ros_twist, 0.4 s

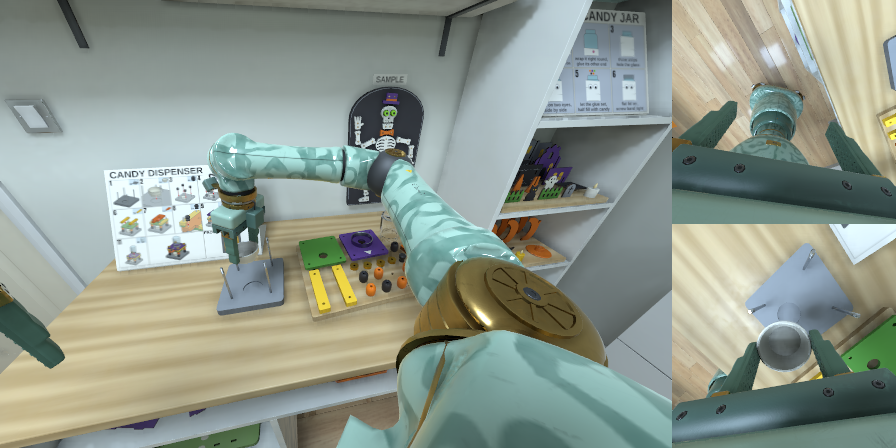R 532 -323 159, 13 5 -99, 24 -97 -2, 61. L 412 18 285, 0 0 -100, 0 -100 0, 110. Base. Head -60 32. Camera 144 -78 479, 43 -73 -53, -86 -51 0

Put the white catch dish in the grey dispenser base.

right_twist: {linear: {x: 0.032, y: -0.010, z: -0.146}, angular: {x: -0.01, y: 0.01, z: 0.00}}
right_gripper: {position: 0.058}
left_twist: {linear: {x: 0.000, y: 0.000, z: 0.000}, angular: {x: 0.00, y: 0.00, z: 0.00}}
left_gripper: {position: 0.110}
cmd_vel: {linear: {x: 0.000, y: 0.000}, angular: {z: 0.000}}
head: {pan: 0.00, tilt: 0.00}
